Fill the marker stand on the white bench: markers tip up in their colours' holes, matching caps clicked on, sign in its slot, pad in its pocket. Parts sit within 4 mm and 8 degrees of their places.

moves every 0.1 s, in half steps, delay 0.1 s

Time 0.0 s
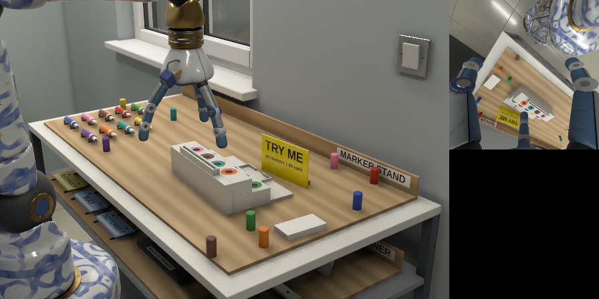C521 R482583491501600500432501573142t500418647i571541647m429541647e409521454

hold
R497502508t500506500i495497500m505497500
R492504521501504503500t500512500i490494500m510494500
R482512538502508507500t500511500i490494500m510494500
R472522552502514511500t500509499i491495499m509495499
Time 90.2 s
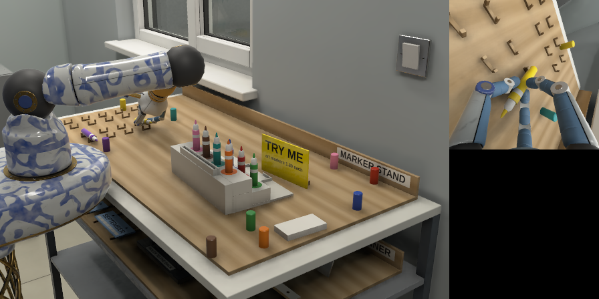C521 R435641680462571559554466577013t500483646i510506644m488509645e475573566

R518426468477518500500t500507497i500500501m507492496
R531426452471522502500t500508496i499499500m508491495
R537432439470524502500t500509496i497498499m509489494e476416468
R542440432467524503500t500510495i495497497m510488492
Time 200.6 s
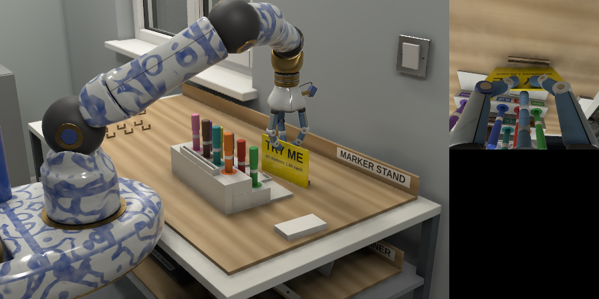C521 R535626580500600500515500401020t500483647i515509647m483510647e502542507

Rt500505500i495497500m504497500
Rt500505500i495497500m504497500
R500500500t500505500i495497500m505498500
Rt500505500i495497500m505498500
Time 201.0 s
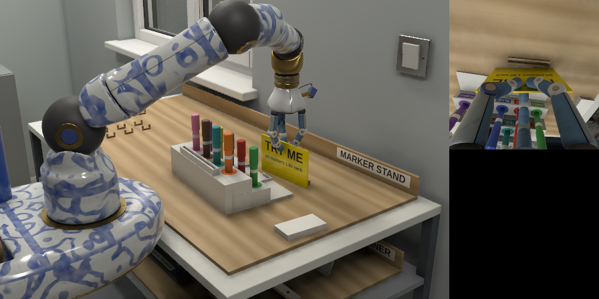C521 R535626580500600500515500401009t500488647i510506647m487507647e502542507

Rt500505500i494497499m505498500
Rt500506500i499499499m500500499
Rt500504498i494497497m505497497
Rt500508495i488493493m512493493
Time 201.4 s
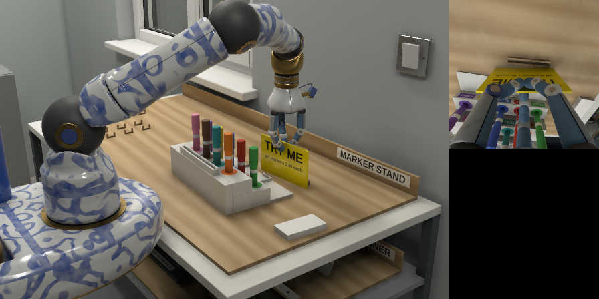C521 R535626580500600500515500401004t500492648i508504648m488507647e502542507

R500498500t500511492i483490488m518489489
R500486500t500512492i483490488
R498472499m518490489
R494454498t500512493
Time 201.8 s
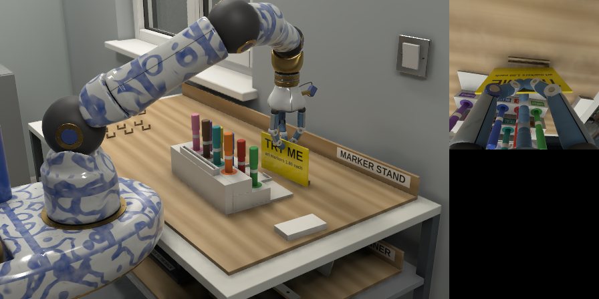C521 R535625580500600500515500401000t500493646i506503646m490505647e502541507

R489436496497502501500
R473424492496504499500i483491489
R455418488496506499500
R440420482498506499500
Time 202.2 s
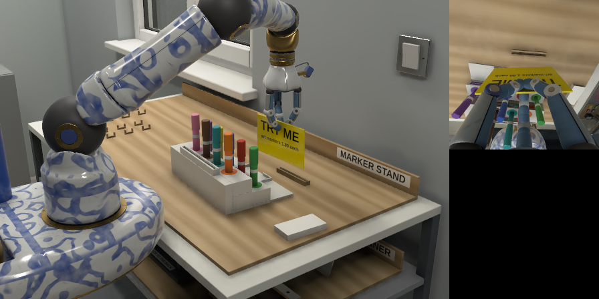C521 R531611578501600499513499401000t500493646i506503646m490505646e498535506

R432426481498506499500
R425432479496506500500
R420436479496506500500
R420438479497506501500
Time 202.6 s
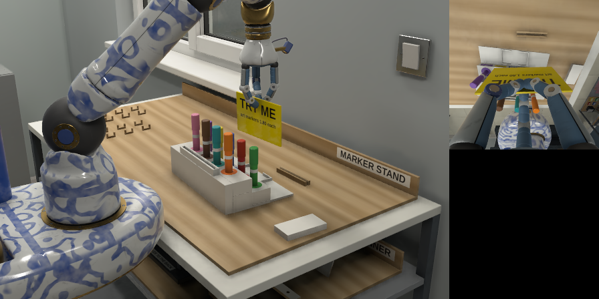C521 R517595574502600498509497400000t500493646i506503646m490505646e488522501

R418440479497506501500
R417446478497506501500e438458477
R415454477496506500500e448470472
R413480476496506500500e467482469
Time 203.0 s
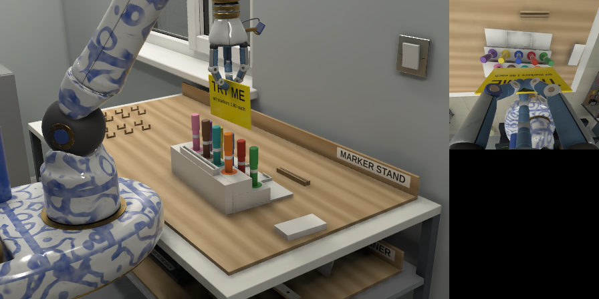C521 R499583570503600497504496400000t500493646i506503646m490505646e474511495

R415512477497506501500e491496467
R437552481497506501500e505504481
R462578488497506501500e511506500
R481574495497504501500e512506509
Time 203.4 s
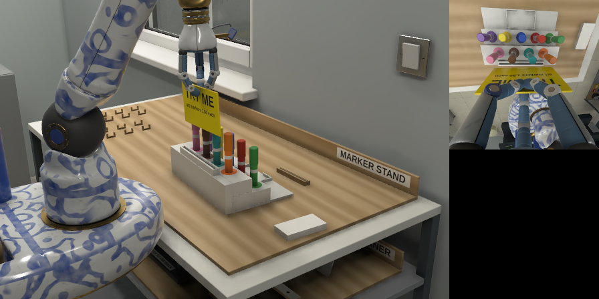C521 R484588565504600494500494400000t500493646i506503646m490505646e470509489

R492554497500502500500e512506509
R499530497500502500500
R500516500
hold
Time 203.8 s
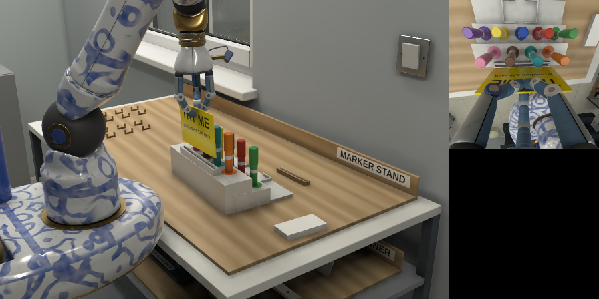C521 R482598565503600493498493400000t500493646i506503646m490505646e472510491

R500502500
hold
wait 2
R503506499497500501500
R503512499495500502500
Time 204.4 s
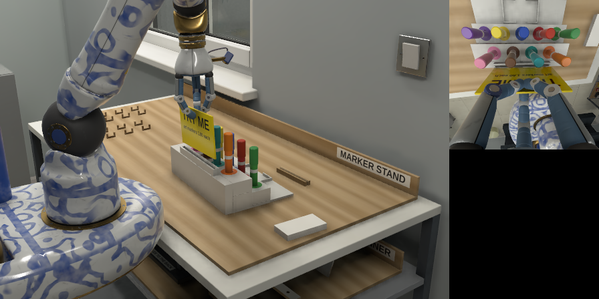C521 R482599565503600493498493400000t500493646i506503646m490505646e473511492

R502512501495500502500
R500510500
R500508500
R502506501
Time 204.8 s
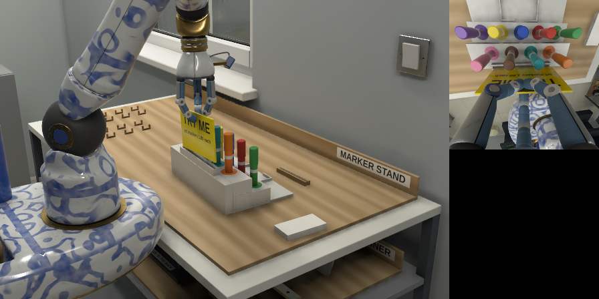C521 R483601565502600490498490400000t500493646i506503646m490505646e474511494

R499506502
R497506501
R497506501
hold
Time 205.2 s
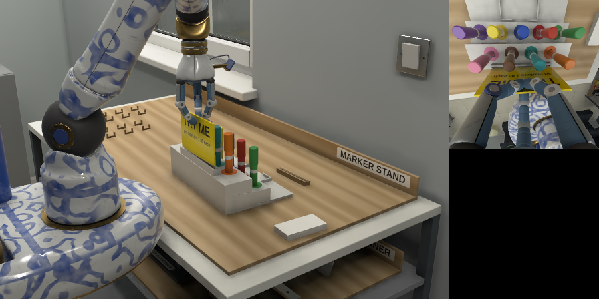C521 R483603565502600490498490400000t500493646i506503646m490506646e475512494

R499504502
hold
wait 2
R499500504
R499494504
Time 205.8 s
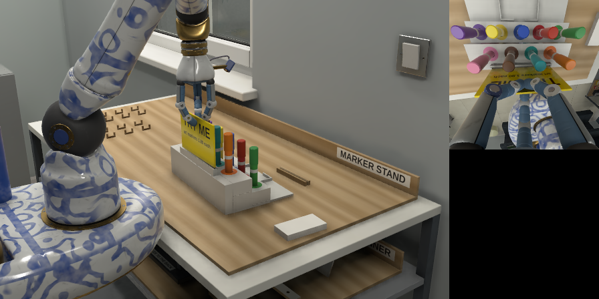C521 R483603565502600490498490400000t500494646i506503646m491507646e475512495

R499486502494502498500
R500478500489502494500
R500482500
hold
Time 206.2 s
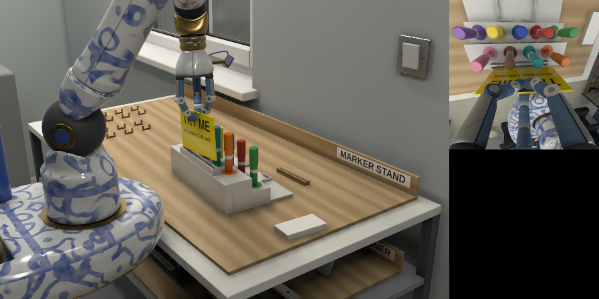C521 R483600565504599486497486401000t500493646i506502646m490506646e473511496

hold
hold
hold
R501502496504502501500
R502506494508504503500
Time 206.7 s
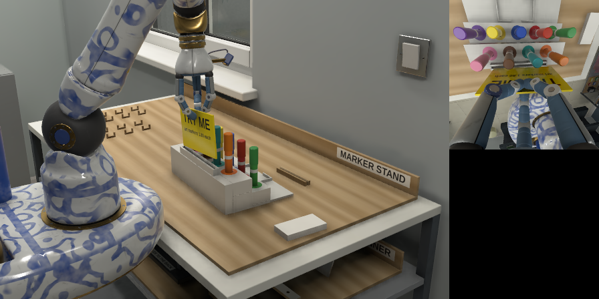C521 R483600565505599486497486401000t500493646i506502646m490506646e473511497

R501508496
R500510500
R500510500502500501500
R502506501
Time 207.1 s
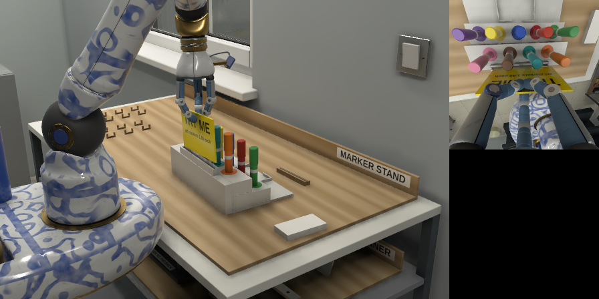C521 R483601564503599489495489401000t500493646i506502646m490506646e473511495

R500506500
R497506501
R497506501
R499504502
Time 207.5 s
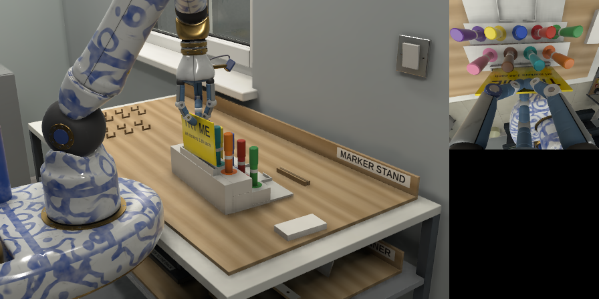C521 R483603564503599490495490401000t500493646i506502646m490506646e474511495

hold
hold
hold
R499500504499500502500
R497504509
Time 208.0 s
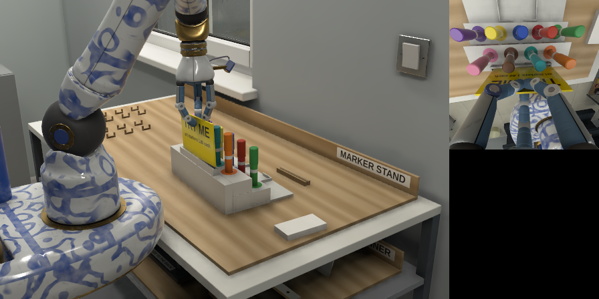C521 R483604565503599490495490401000t500493646i506502646m490506646e474511495

R497506508
R499508502
R501510496502498501500
R505510493505498504500
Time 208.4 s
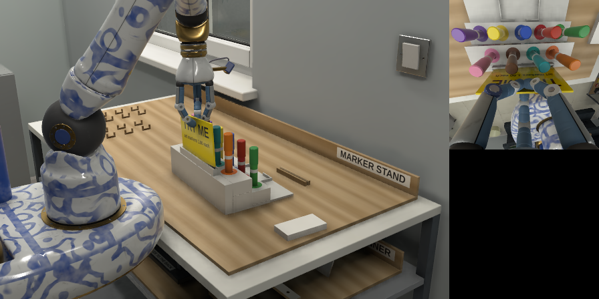C521 R482605566502599489496490401000t500493646i506502646m490506646e475512497

R505508491509500505500
R503508491509500505500
R502506494506500502500
hold
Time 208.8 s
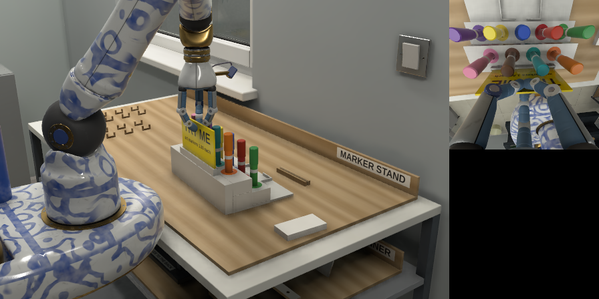C521 R483607564499600494497494400000t500493646i506502646m490506646e477513493

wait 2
Rt500506497i491495495m509495495
Rt500501500i499500500m501500500
Rt500499500i501500500m499500500
Rt500498500i501501500m499501500
Rt500498499i502501499m499501499
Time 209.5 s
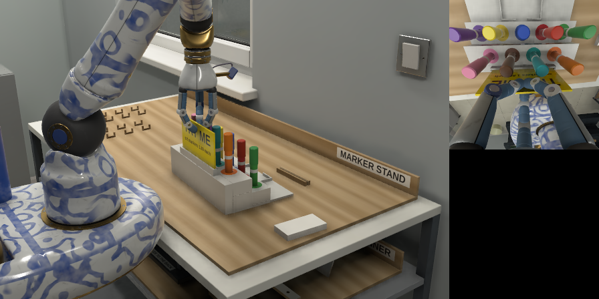C521 R483607564499600495496495400004t500491647i507503647m489507647e477513492

Rt500498499m498501499
Rt500492500i509506500m493504500
Rt500490501i511507500m491504500
Rt500491501i509506500m494503500
Rm499500500
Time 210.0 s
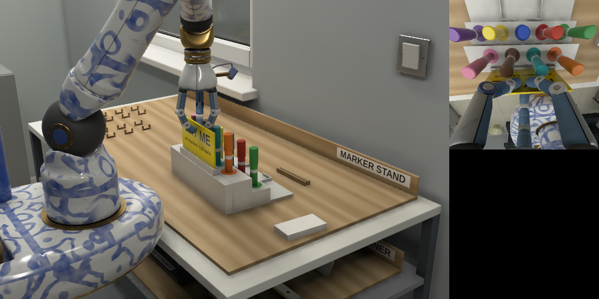C521 R483607564499600495496495400018t500484646i514507646m483510647e477513492

hold
hold
R500498500
R500492500
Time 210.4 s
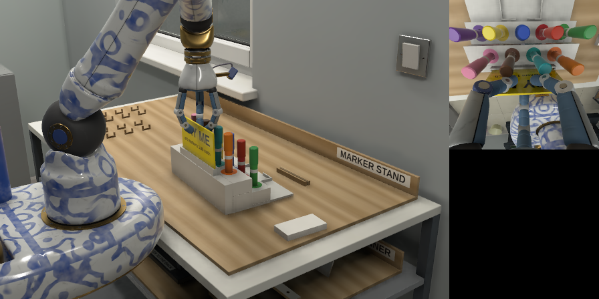C521 R483607564499600495496495400026t500479647i519510646m482510647e477513492

R500482500
R500470500
R500458500
R500452500
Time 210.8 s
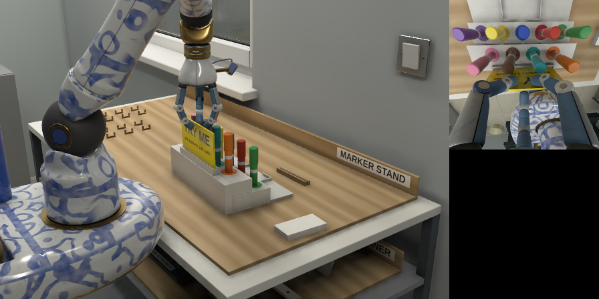C521 R483602564499600495496495400026t500479647i519510646m482510647e474512491

R500462500
R500482500
R500496500
hold
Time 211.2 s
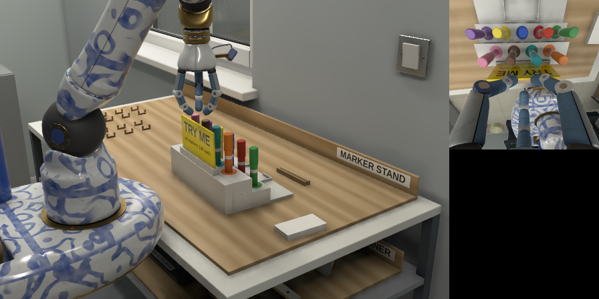C521 R483596564499600495497495400026t500479647i519510646m482510647e473511489

hold
hold
hold
hold
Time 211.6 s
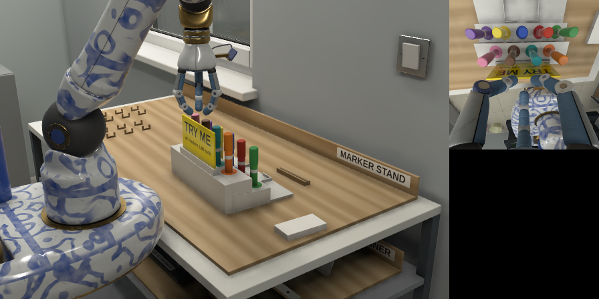C521 R483596564499600495496495400026t500479647i519510646m482510647e473511490

hold
R519498483500496500500t500494500i504503500m495503500
R541498464502492501500t500489500i509506500m490506500
R560500447502488501500t500484500i513508500m486508500
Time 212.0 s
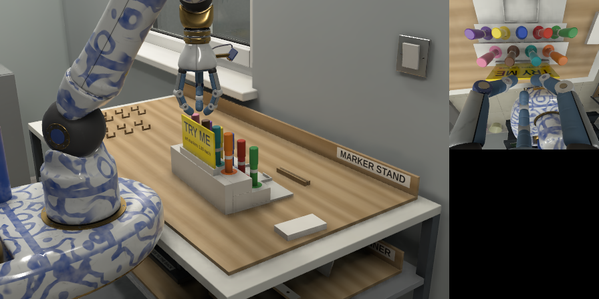C521 R485596563499600495498495400028t500478647i519511646m481511647e473511488

R570504438502484501500t500483500i516509500m484509500
R574508433500482500500t500482500i517509500m484509500
R574510431500482500500t500482500i517509500m484510500
R575516434500482500500t500482500i516509500m483510500
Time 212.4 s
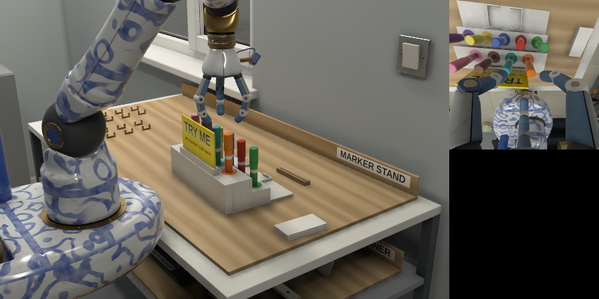C521 R499597551499600497508497400067t500458647i536521647m465520647e477516477

R573524435501480498500t500482500i516510500m483510500
R570534436503480499500t500483500i516510500m483509500
R569542440503482499500t500484500i516509500m485509500
R565552445500482500500t500488499m490506499
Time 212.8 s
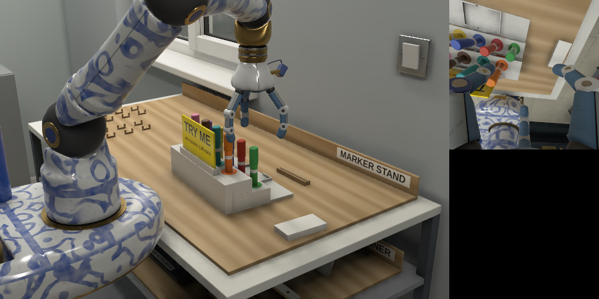C521 R515602537499600498522498403113t500435647i555532647m444532647e481523466

R559562449501482498500
R551572455501482498500
R542580462501482498500t500501500
R531590473503482499500t500501500
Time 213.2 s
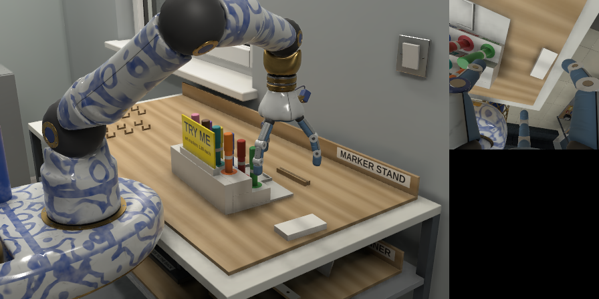C521 R528615526499600499535499406136t500423646i566538647m435538646e487533459

R521592482503484499500
R510576489501488498500
R503552497501492498500
R500530500
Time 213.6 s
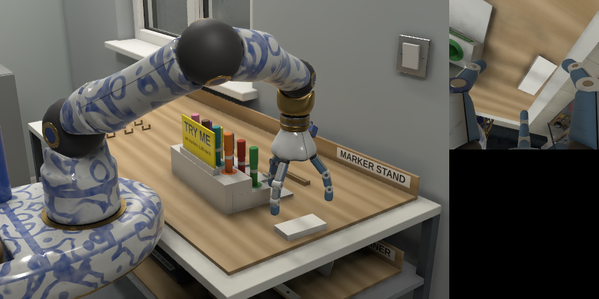C521 R533635521499600500546500411136t500424646i566538647m434538646e493544456

R500516500501498498500
hold
R500502500500500500500
R500500500
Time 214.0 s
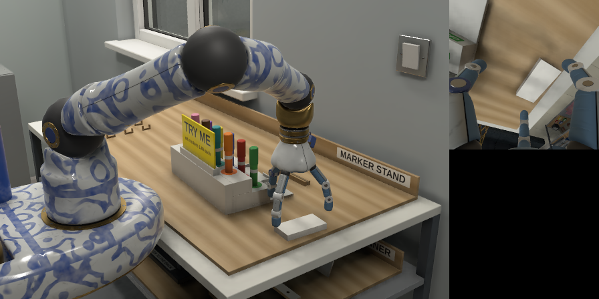C521 R533638521500600500548500412136t500424646i566538647m434538646e494545456

hold
hold
R499510502t500506500i495498500m505497500
R499522502500502500500t500511500i491495500m510494500
R499528502t500511500i490495500m511494500
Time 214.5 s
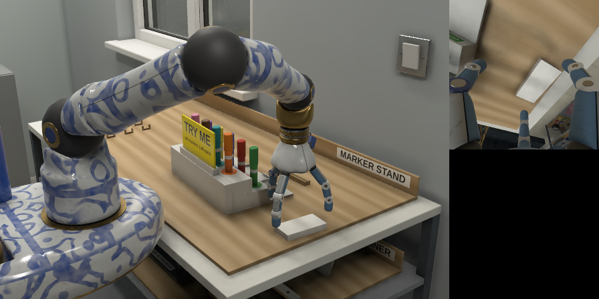C521 R533639521500600500547500412133t500426647i565537647m435538646e494545456

R500528500t500508500i491495500m509494500
R498522499t500505500i497498500m505497500
R500512500t500504500i501500500m501500500
Rt500495501i495498501m506497501
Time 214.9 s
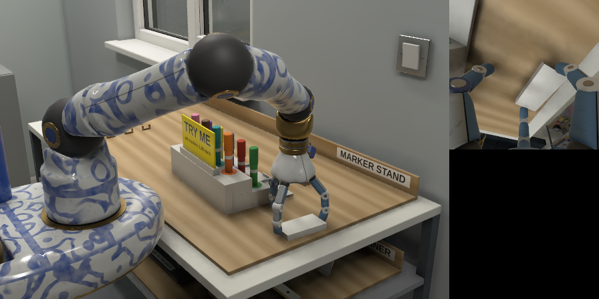C521 R533645521500600500547500412112t500438647i557532647m444531646e496548457

R500504500t500498501i488494501m512494501e502508494
Rt500504502i482491501m518491501
Rt500507501
Ri483493501
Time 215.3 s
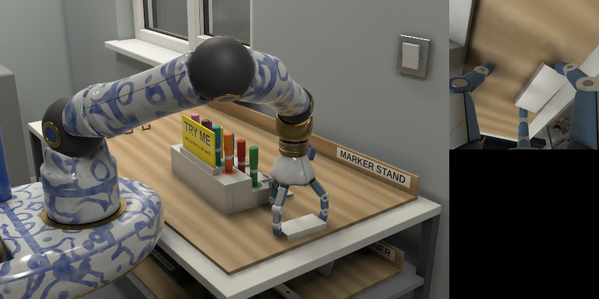C521 R533646521500600500547500412110t500437648i557530647m445529646e496549456

Rm517493500
Rm517494500
R499500502
R499488502
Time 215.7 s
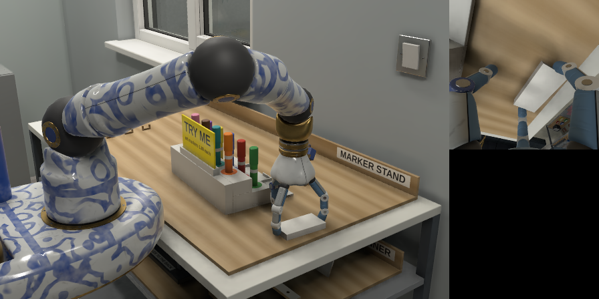C521 R533646521500600500547500412105t500442648i557528647m446527646e496549456

R499472502500504500500
R499452502501512498500
R499434504501520498500
R497420508501530498500
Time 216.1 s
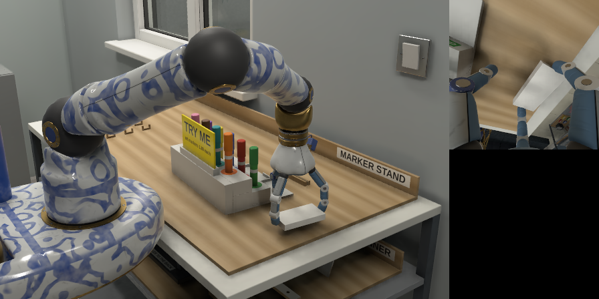C521 R533638522501600500541500409104t500442648i557527647m446525647e494545456

R496412516503536499500
R495410524503536499500e475454516
R494412534501536498500e478458524
R492420546501538498500
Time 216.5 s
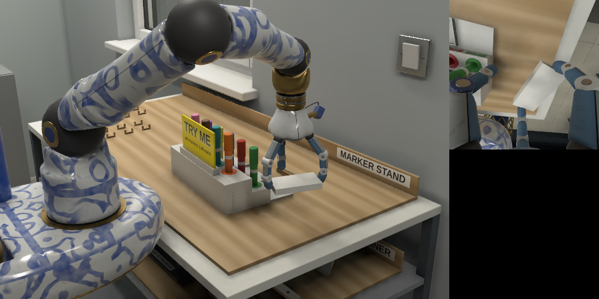C521 R532619525502600501517501401104t500442648i557527647m446525647e488535458

R489426558501538498500
R487438570501536498500
R486450578501538498500
R485466586501538496500
